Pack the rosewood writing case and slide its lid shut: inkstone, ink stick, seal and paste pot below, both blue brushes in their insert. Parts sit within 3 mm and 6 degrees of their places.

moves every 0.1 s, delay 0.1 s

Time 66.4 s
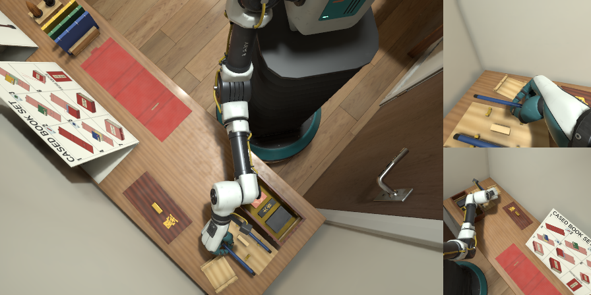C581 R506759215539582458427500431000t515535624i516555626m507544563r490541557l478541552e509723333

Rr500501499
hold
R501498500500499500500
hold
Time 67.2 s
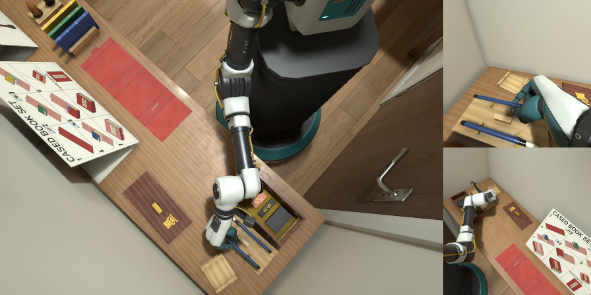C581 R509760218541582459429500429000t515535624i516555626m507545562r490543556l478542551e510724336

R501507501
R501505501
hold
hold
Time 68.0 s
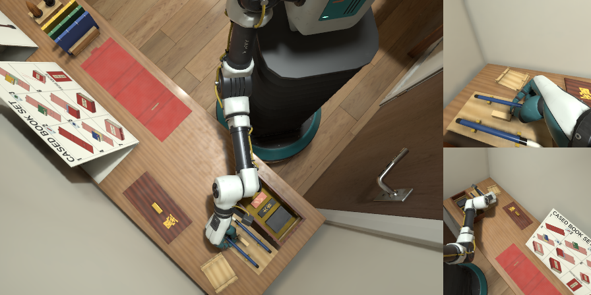C581 R509765218542581458429500429000t515536624i516555626m507545562r490543556l478542551e510724336

Rt501507498i501493498
R501499501t500500499i500499500
Rt500498500i500502500
R501497501t500496500i500504499
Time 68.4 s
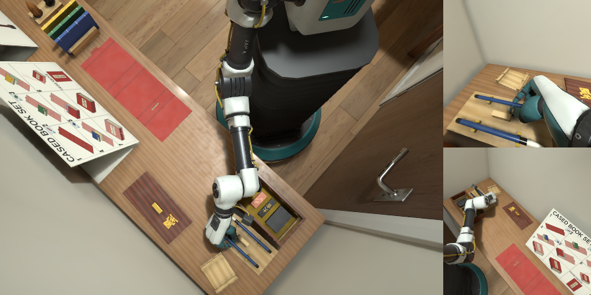C581 R509765218542581458429500429001t515535624i516556626m507545562r490543556l478542551e510724336

R501495501
R501492501
R501488501t500498500
R501483501t500499500i499502500m500500502r500499501l500499501
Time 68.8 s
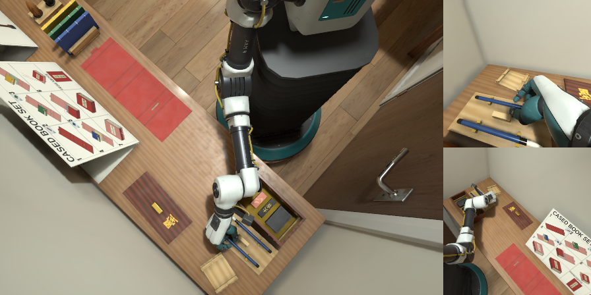C581 R509763218542581458429500429006t515532624i516560625m507545562r490543556l478542551e510724336

R501479501t500501500m500497504r500497503
R500475501m500500505r500498506l501498505
R500462501m500499508r500499504l501499504
R501452500r500500503l501498504
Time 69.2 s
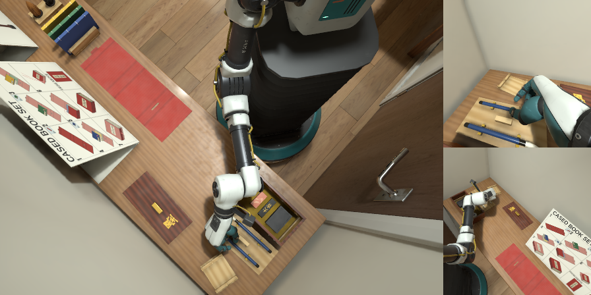C581 R509754218542581458429500430006t515532624i515562625m507544567r490540560l478540554e509724337

R501465500m499500505r500500502l500500504
R501486501r500500502l500500504
R501498501m500500502r500500502
Rm500500502r500500502
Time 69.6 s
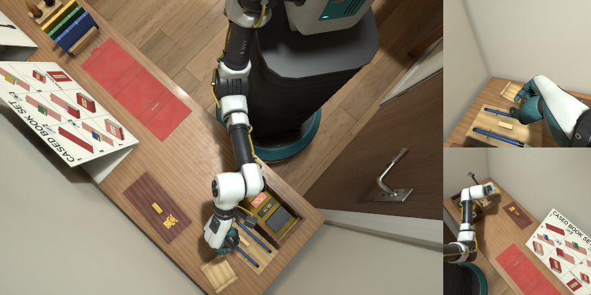C581 R509743218542581458429500429006t515532624i515562625m506544572r490540563l478539559e507723335

Rr500500502
Rr500500502 B497502502
B488508507
B477516513
B467523519
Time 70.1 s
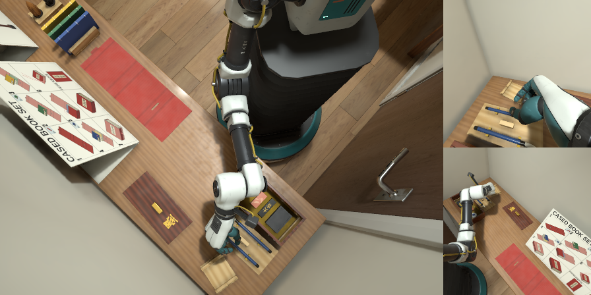C581 R511744219542581459430500429005t515532624i515562625m506544574r490540566l478539560e509723337

B461528522
B461528522
B465525520
B473519516
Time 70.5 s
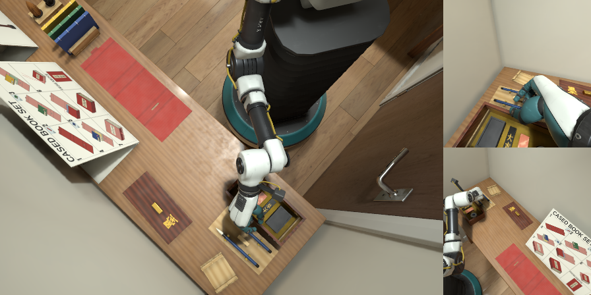C581 R527743233544581461434500425005t515532624i515562625m506544574r490540566l478539560e519723351

B484511509
hold
hold
hold
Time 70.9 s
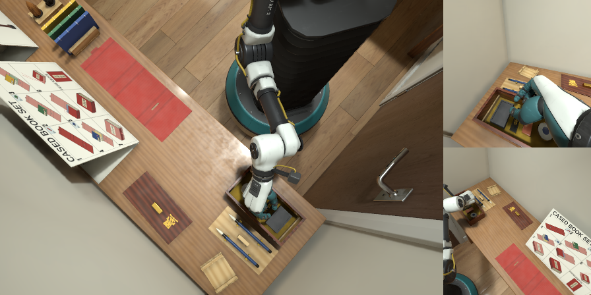C581 R537743243546581462437500423005t515532624i515562625m506544574r490540566l478539560e524723358

hold
hold
R500495501499497504500t500494500i500505500
R498495497499494507500t500482500i500517500
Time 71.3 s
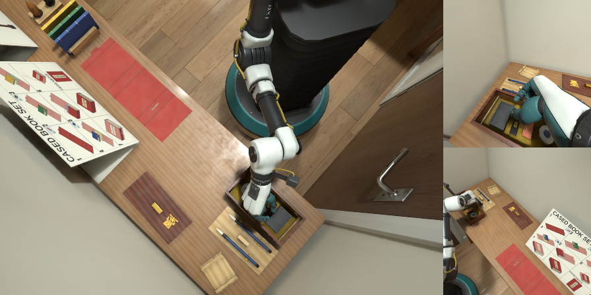C581 R537743242546581463437500423005t515532624i515562625m506544574r490540566l478539560e524723358

R496495494499490510500t500479500i500521500
R495496493500488513500
R496496493499488514500
R497496493499488514500
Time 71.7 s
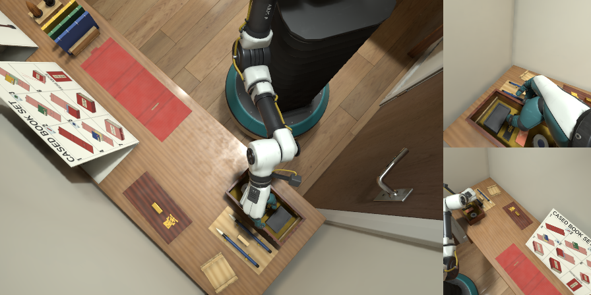C581 R535742240538586467448491415034t515513624i515581625m506544574r490540566l478539560e522722355

R496497494499487514500
R496497494499487514500
R496498494499488514500
R496498493499488513500
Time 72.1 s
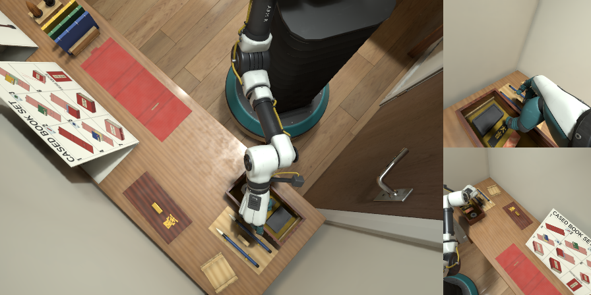C581 R533742237526592472467481407038t515510624i515583625m506544574r490540566l478539560e521720352

R496498493499487513500
R496499494499487514500
R496500495499488514500
R496499494498488514500
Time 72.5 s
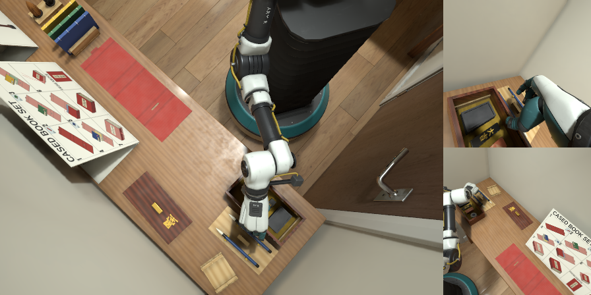C581 R530742234512596474490475404038t515510624i515583625m506544574r490540566l478539560e521718348

R496499494498487514500
R496500495499487513500
R496500494499488513500
R496501494499488514500
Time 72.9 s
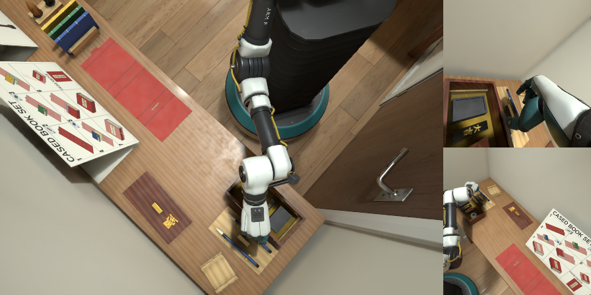C581 R528743231497596473513473404038t515510624i515583625m506544574r490540566l478539560e521717345

R497502495499487514500
R497502495499487514500
R496503495499488514500
R496504495499488514500
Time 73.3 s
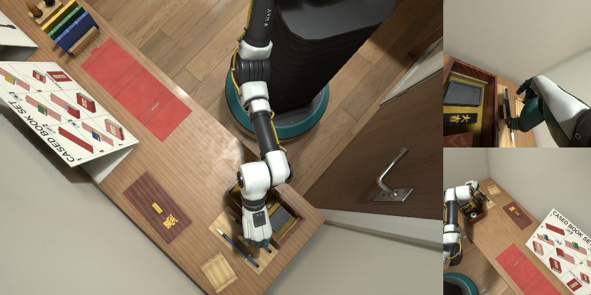C581 R525744228483594470535477409038t515510624i515583625m506544574r490540566l478539560e521715342

R496505494499487513500
R496506494499487513500
R495508495499487514500
R496509495498488514500
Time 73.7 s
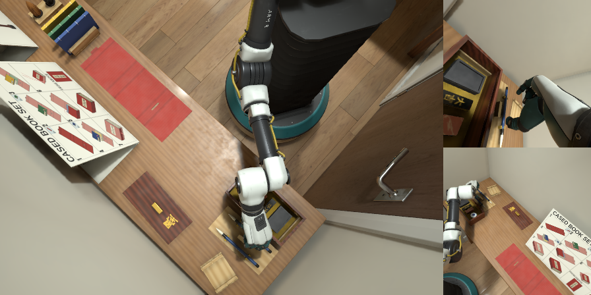C581 R523747225473590465553484417038t515510624i515583625m506544574r490540566l478539560e522714340

R496512495498488514500
R496516496499488513500
R497520497500491510500
R498520498500494506500
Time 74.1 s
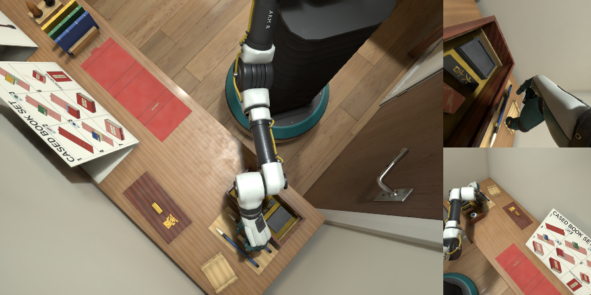C581 R520753222461581456571496430038t515510624i515583625m506544574r490540566l478539560e523712338

R500512500499497503500
hold
hold
hold
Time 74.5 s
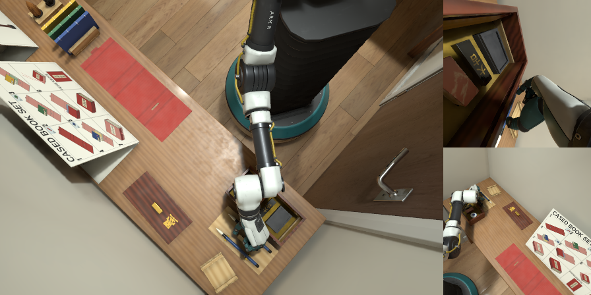C581 R520759221459578454575500434038t515510624i515583625m506544574r490540566l478539560e524712337

hold
R499506499504500497500t500506500i500494500
R498513497507500494500
R499512497505500495500
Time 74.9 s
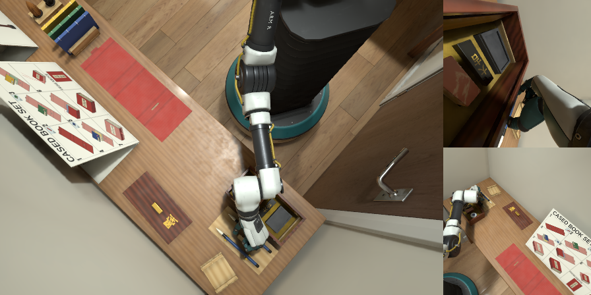C581 R519761220461581456575500434034t515513624i515580625m506544574r490540566l478539560e524711335

R500509500t500504500i500495500
R501504502t500503500i500496500
Rt500503500i500496500
Rt500503500i500501500
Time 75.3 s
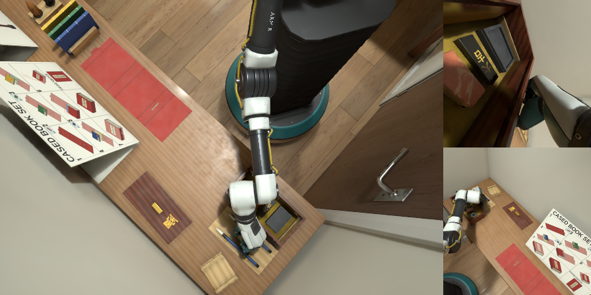C581 R519765220464584459575500434027t515518624i515575625m506544574r490540566l478539560e524708332

Rt500502500i500498500
Rt501510499i501490499m500500498r500500498l501500498
Rt502517497i502482497m500500497r500500497
Rt502519496i502481496m500500497l501500497
Rt501521495i502480495m500500497r500500497
Ri502480495m500500497r500500497l500500498
R501492502m500500497l500500498
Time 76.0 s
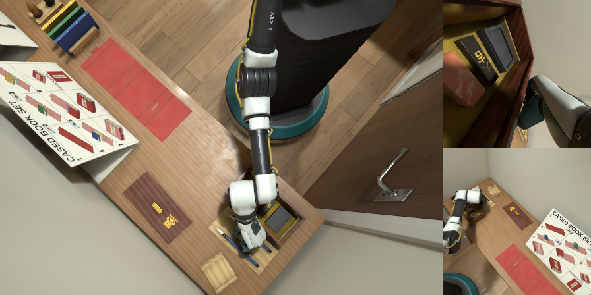C581 R519765220464584459575500434024t515520624i515573625m506544570r490540562l479539557e524708332

R501480502m500500497r500500497l500500498
R501466503500501500500
R503456506501501499500m500500497r500501497l500501498
R507453513502500499500
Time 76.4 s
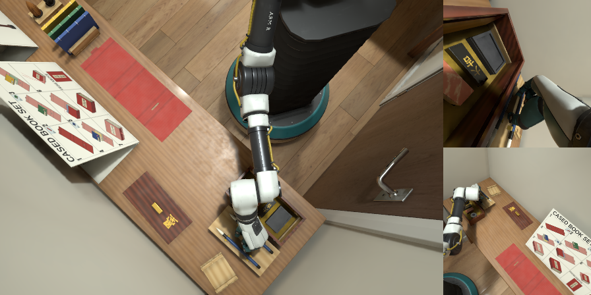C581 R519756221464584459574500433024t515520624i515573625m506544567r490540559l479540554e523709334

R512456521503500499500m500500497l500501498
R517466529504501498500
R521477535505501497500m500501498r500501499l500501498
R523489539505501496500
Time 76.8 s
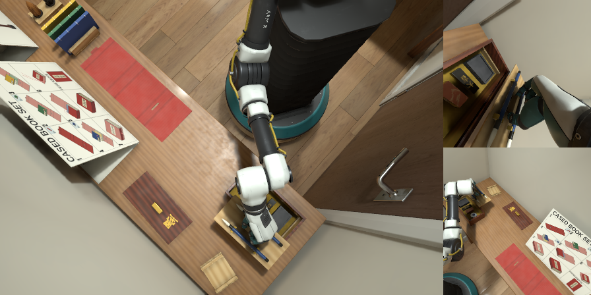C581 R525740230465586463574501433024t515520624i515573625m506544564r490541557l478541552e520713339

R524499541506502496500
R521506537506502496500r499501499
R516509528504501497500
R510508517
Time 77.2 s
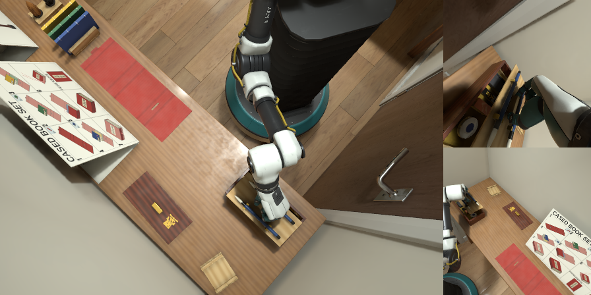C581 R533741246470591470573502431024t515520624i515573625m506545563r490542556l478542551e521719349

R505504508
R502499502501500500500
R501498501
hold
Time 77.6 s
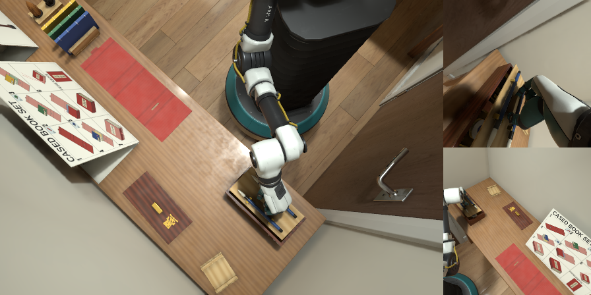C581 R535743249470591472573503431024t515520624i515573625m506545563r490542556l478542551e523721352

R501499501501500499500
R500501500505501497500
R500505498508501495500
R500509498506501496500
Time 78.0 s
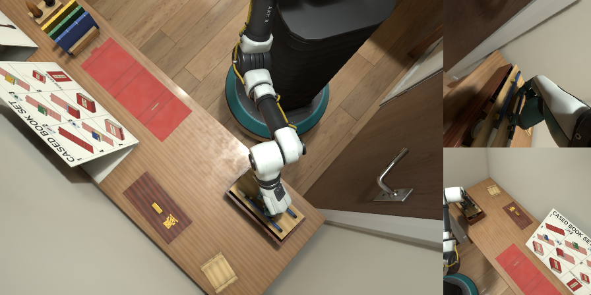C581 R535744249473593477572504431024t515520624i515573625m506545563r490542556l478542551e522720351

R500511498
R499508496
R499503493
R499500494499500499500
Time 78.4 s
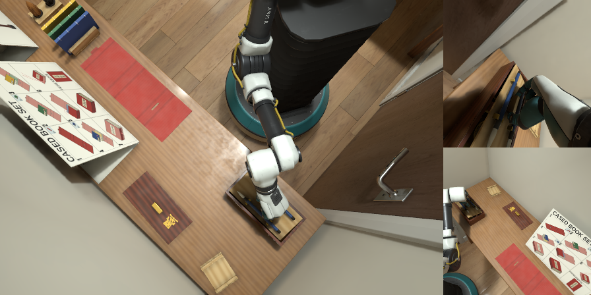C581 R535749247475595481572505431024t515520624i515573625m506545563r490542556l478542551e522719348

R500501497498500499500
R501505500496500499500
R501508502495500500500
R503511504493500503500
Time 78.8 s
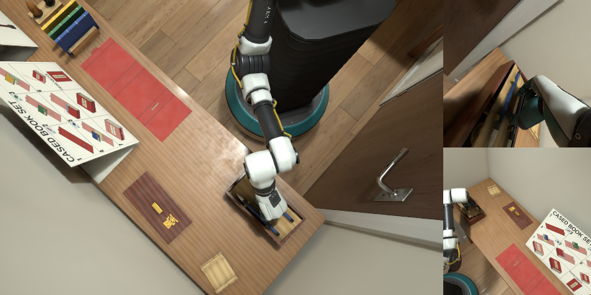C581 R534750246476595478572502431024t514519624i516572625m506545563r490542556l478542551e521718348

R504512505491499507500
R505512506490500509500
R504509506490500509500
R502506505492500507500
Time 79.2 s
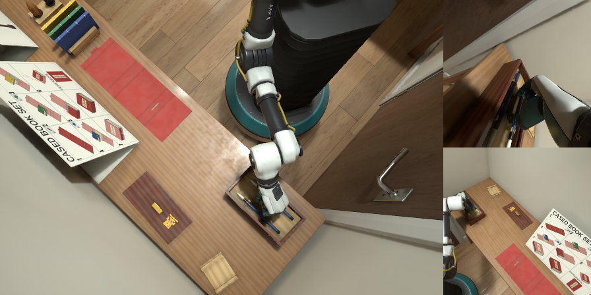C581 R535756247468588466572499431024t515519624i515573625m506545563r490542556l478542551e525722356

R501502503
hold
R501499501500500501500
hold
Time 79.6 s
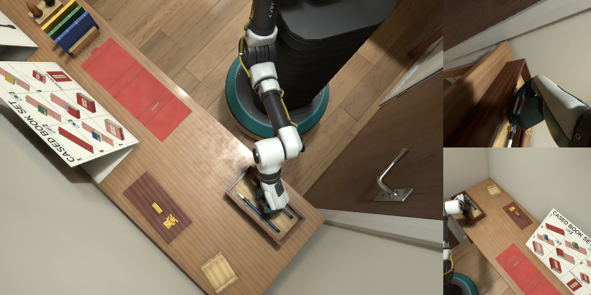C581 R535757248464585461572499431024t515520624i515573625m506545563r490542556l478542551e527724360

hold
R501499501t502516497i501485497r500501500
Rt501505499i501495499
R500499501t500499500i500501500r500499500
R500498501t500497500i500503500r500499500
R500495501t500495500i500505500
R500491501t500492500i500508500m500499505r500500503l500499504
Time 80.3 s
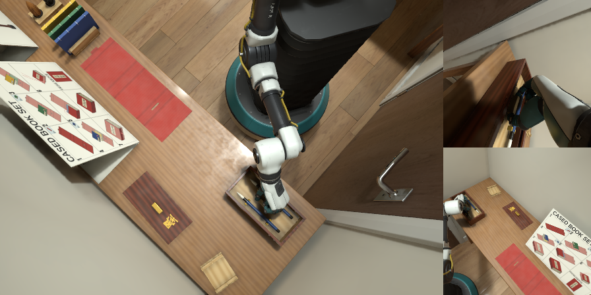C581 R535757248463585461572499431027t514518624i515574625m506545563r490542556l478542551e527724360

R500485501t500494500m500498507r500499504l500499503
R499480501t501497500i500504500m500498508r500499508l501498506
R491480501m500500506l500499503
R480483500499500500500m500501504l500500503
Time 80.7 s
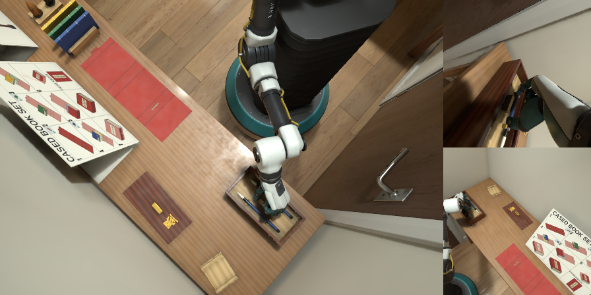C581 R535752248464585461572499431037t514511624i515582625m506543570r490541561l478540555e526724359

R465490500499501501500r500500502l500500502
R454496500499501501500m500500502
R450500500499501501500m500500501r500500501
R450501500499501502500l501500501
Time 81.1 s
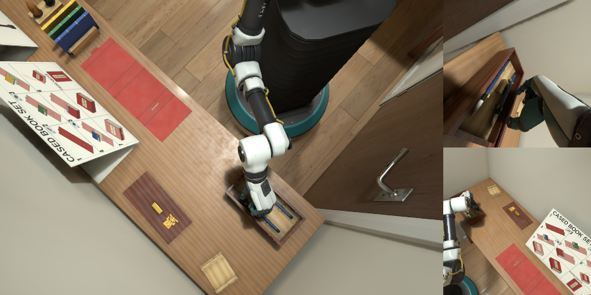C581 R524748247463584461572499430037t515511624i515582625m506544573r490540565l478540558e512721359

R451503500499501502500
R451504500
R450505499498501501500
R450506499498501502500
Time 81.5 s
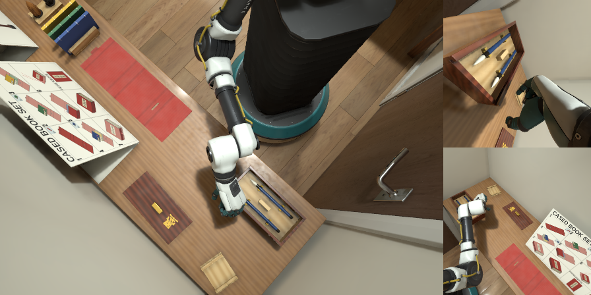C581 R500750247460583460571500429037t515511624i515582625m506544574r490540566l479539559e494714360

R450507500
R450507500499501502500
R451507499
R451508500499501501500
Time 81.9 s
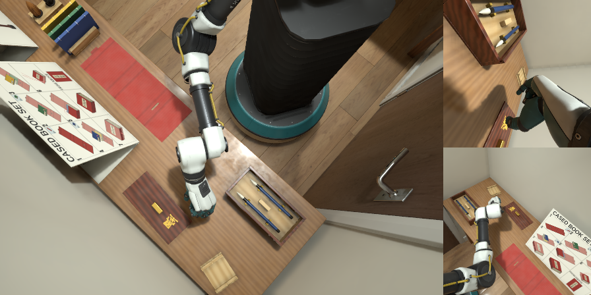C581 R478753246458581459570500429037t515511624i515582625m506544574r490540566l479539559e481706361

R451508500498501502500
R454508500
R462508500
R473506500499501501500
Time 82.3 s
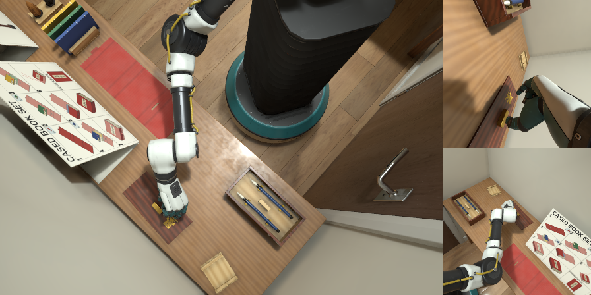C581 R457758245456579458569500428037t515511624i515582625m506544574r490540566l479539559e476699358

R487503500
hold
hold
hold
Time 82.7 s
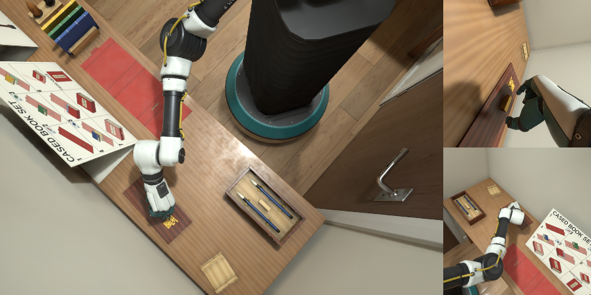C581 R449760244456579457569499427037t515511624i515582625m506544574r490540566l479539559e476698355

hold
R502504502501499500500t500505500i500495500
R502510502
R502511501i500495500
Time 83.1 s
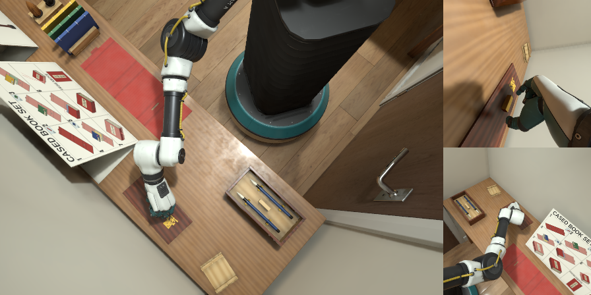C581 R450761245456579458569500428034t515513624i515580625m506544574r490540566l479539559e477698354

R502508500t500504500i500495500
R501504501500500501500i500495500
Rt500504500i500495500
Rt500504500i500495500
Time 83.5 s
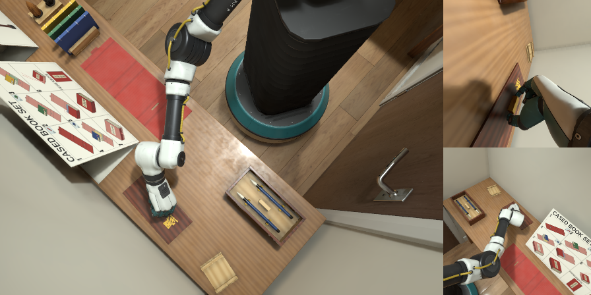C581 R450765245455579458569501428026t515518624i515574625m506544574r490540566l479539559e479699352

Rt500504500i500495500
Rt500504500i500501500
Ri501495499
Rt500512498i501486497m500500497r500500498l500500499
Rt501520495i502478494r500500497l500500497
Rt502522494i503477493m500500497
Rt502524494i503477493m500500497r500500497
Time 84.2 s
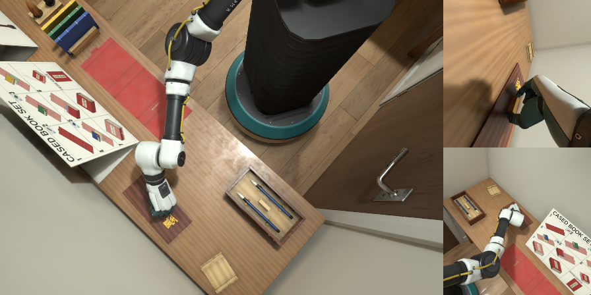C581 R450765245455579458569501428021t515521624i515571625m506544572r490540564l479540558e479700353

Rm500500497r500500497l501501498
R502497501t502523494m500500497l501501498
R502496501m500500497r500500497l501501498
Rm500500497l500500498
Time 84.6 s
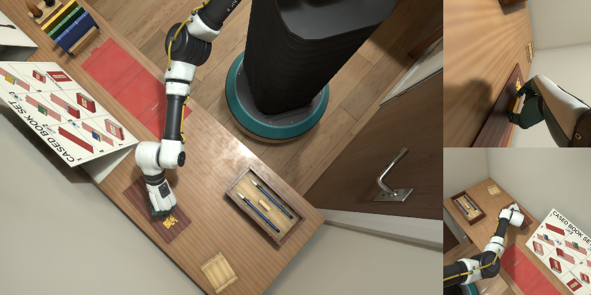C581 R450765245455579458569501428021t515521624i514570625m506544568r490540561l479540555e479700353

Rm500500497r500501497l500500498
hold
Rm500501497r500501498l500501498
R502491502
R503479503
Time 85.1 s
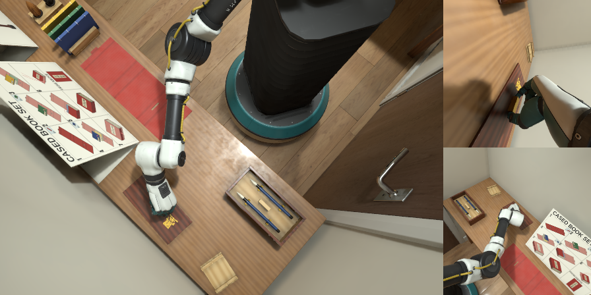C581 R450765245455579458569501428021t515521624i514570625m506544564r490541558l479541552e479700353

R508468508t501523494r500501499
R518463517500502500500
R528467526500503501500
R534474531499503501500
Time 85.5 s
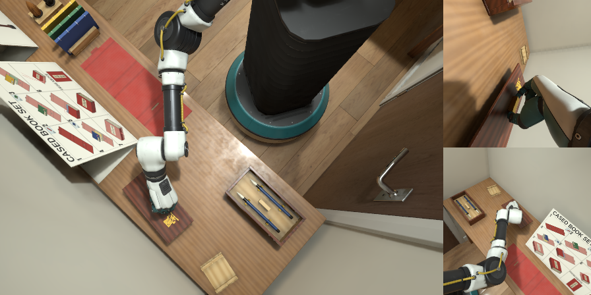C581 R453754248455579458569501427021t516521624i514570625m506545563r490542556l478541551e471695361

R537481533499503500500
R539486534500503500500
R540489534500503500500
R539491534500503500500
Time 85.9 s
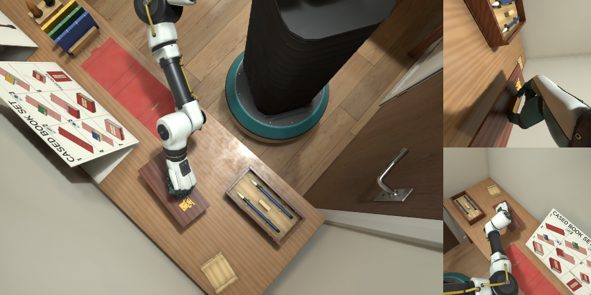C581 R468746262452578460565501424021t516521624i514570625m506545563r490542556l478541551e461685374

R538493534500504500500
R538495534500504500500
R538497534501504500500
R539498535501503501500
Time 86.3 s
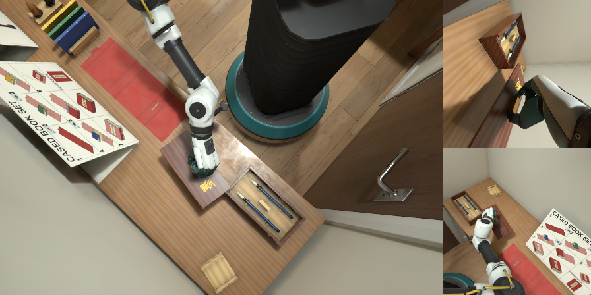C581 R484743276450577461562501421021t516521624i514570625m506545563r490542556l478541551e457678380

R533502529500503501500
R522509518
R511510508
R505505502
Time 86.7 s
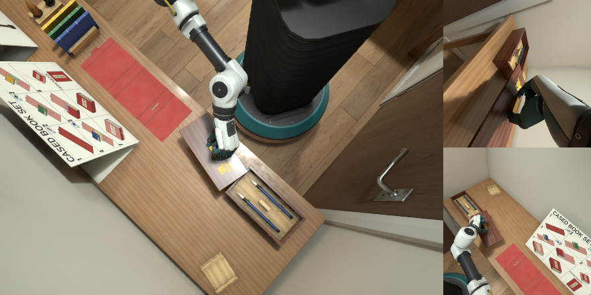C581 R496745289448577463559501419021t516521624i514570625m506545563r490542556l478541551e470698394

R502501500501500500500
R501499499t500523494r499501499
hold
R502499499
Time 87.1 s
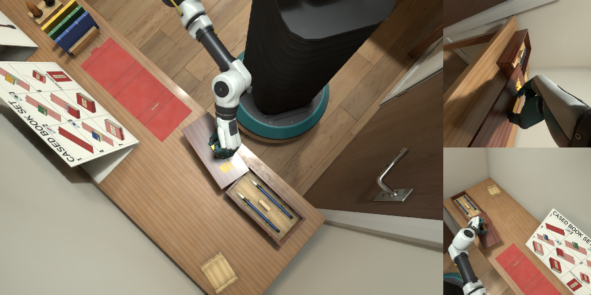C581 R497747289448577464559502419021t516521624i514570625m506545563r490542556l478541551e472701396

R502505498500500501500
R502512496500499503500
R502511497500497502500
R502505500500494501500
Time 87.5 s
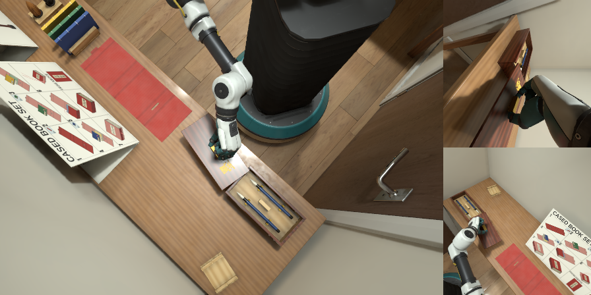C581 R497749288447576464559503419021t515521624i514570625m506545563r490543556l478542551e477705397

R500501501500490501500
R500500501501489500500
R500500500503491499500
R501500499504494498500
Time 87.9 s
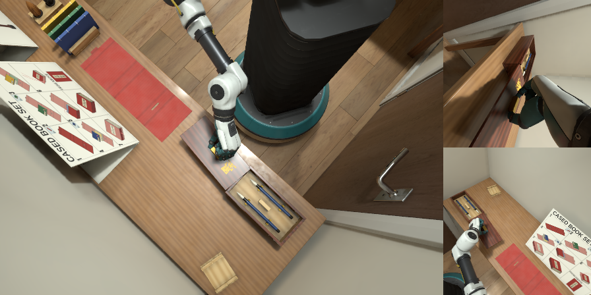C581 R497751288450576458568504427021t516521624i514570625m506545563r490543556l478542551e471700396

R502499497504496498500
R504498495503497498500t497523494
R505498492500497499500
R506498490
